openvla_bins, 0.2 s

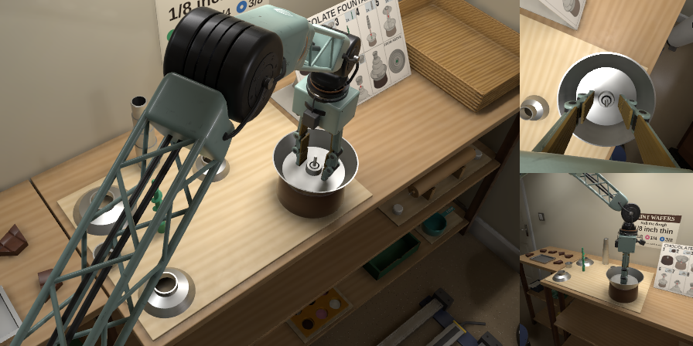R 133 -25 1416, -4 64 76, 79 49 -37, 62. Base. Camera 1187, 4 -64 -77

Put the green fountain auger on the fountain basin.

128 121 119 128 128 128 90 128 128 128
